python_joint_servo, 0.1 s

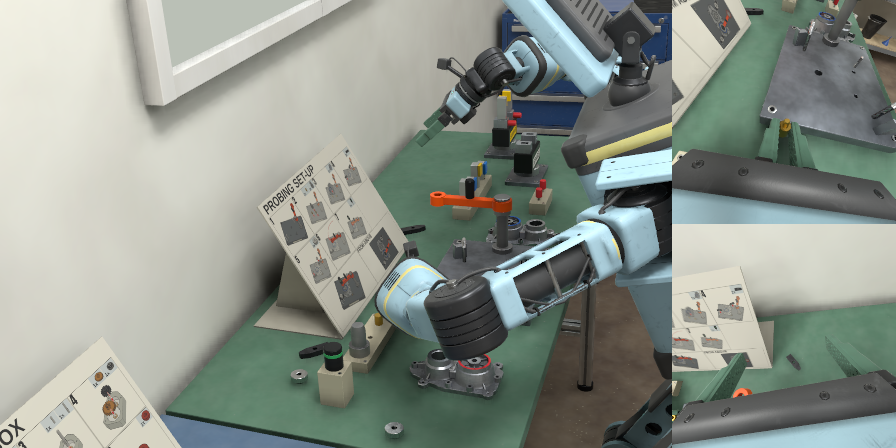R joints 123 67 -86 123 -117 68 54, 552 -288 252, 73 10 -68, 13 -99 0, 110. L joints 101 54 -102 111 -60 32 -59, 441 98 33, 1 -80 -60, -100 -2 0, 14. Torso joints 430. Base. Camera 2 1559 902, 36 -84 -41, -93 -36 -8
right.servo_j([2.151, 1.170, -1.494, 2.155, -2.042, 1.195, 0.944])
right.gripper.move(0.110)
left.servo_j([1.766, 0.939, -1.774, 1.942, -1.044, 0.553, -1.037])
left.gripper.move(0.014)
torso.move(0.430)
base.move(0.000, 0.000, 0.000)

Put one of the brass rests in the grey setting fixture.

right.servo_j([2.148, 1.170, -1.496, 2.155, -2.044, 1.193, 0.945])
left.servo_j([1.961, 0.890, -1.957, 1.993, -1.250, 0.532, -0.720])
left.gripper.move(0.006)
torso.move(0.431)
